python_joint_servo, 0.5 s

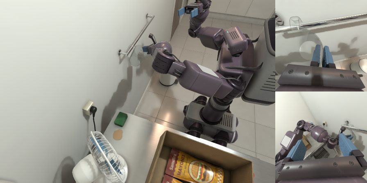R joints 60 49 12 136 -96 71 40, 455 -159 507, 51 86 -7, 82 -51 -28, 94. L joints 116 37 -103 103 31 -64 -84, 696 -48 248, 90 -17 -39, -27 -94 -21, 10. Torso joints 231. Camera 333 868 999, 27 -54 -80, -92 -39 -5
right.servo_j([1.048, 0.862, 0.212, 2.371, -1.670, 1.243, 0.690])
right.gripper.move(0.094)
left.servo_j([2.021, 0.654, -1.797, 1.804, 0.538, -1.110, -1.458])
left.gripper.move(0.010)
torso.move(0.231)

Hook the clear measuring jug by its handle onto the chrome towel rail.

right.servo_j([1.047, 0.862, 0.212, 2.372, -1.670, 1.242, 0.690])
left.servo_j([2.001, 0.640, -1.809, 1.807, 0.462, -1.141, -1.424])
left.gripper.move(0.000)
